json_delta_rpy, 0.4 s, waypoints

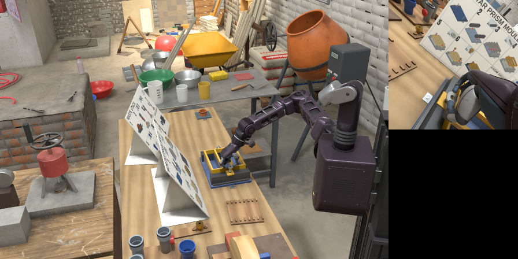R 459 -275 85, -9 2 -100, 90 43 -7, 10, tips 14 23 91, 15 54 92, 6 37 53, -8 35 48, -18 34 44. Base. Camera 225 1069 1031, 24 -84 -48, -97 -25 -6

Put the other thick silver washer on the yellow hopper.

{"arm": {"position": {"x": 1.3, "y": -3.2, "z": -2.3}, "rotation": {"roll": -0.2, "pitch": 0.0, "yaw": 0.0}, "grip": 0.00, "thumb": {"thumb_x": 0.0, "thumb_y": 4.3, "thumb_z": -2.0}, "index": {"index_x": 0.8, "index_y": -5.7, "index_z": -2.3}, "middle": {"middle_x": 0.0, "middle_y": 0.1, "middle_z": 0.0}, "ring": {"ring_x": -0.1, "ring_y": 0.1, "ring_z": -0.3}, "little": {"little_x": 0.3, "little_y": 0.0, "little_z": 0.0}}, "base": {"forward": 0.0, "left": 0.1, "turn_left": 0.0}}
